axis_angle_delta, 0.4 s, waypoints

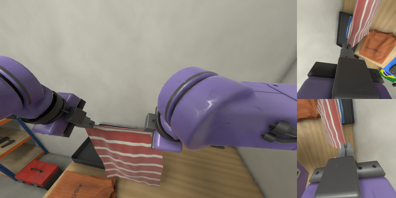R 347 -22 1336, 55 17 -82, 84 -14 53, 6. L 378 199 1338, 53 -9 -85, -83 14 -53, 2. Base. Head 0 30. Camera 139 1 1572, 87 0 -50, 0 -100 0

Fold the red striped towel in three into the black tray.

right position: 0.1 -0.1 0.0; rotation: 0.27 0.96 -0.11 0.1; gripper: 0.5
left position: 0.2 -0.1 -0.1; rotation: 0.62 0.74 -0.25 0.1; gripper: 0.0
base: 0.0 0.0 0.0
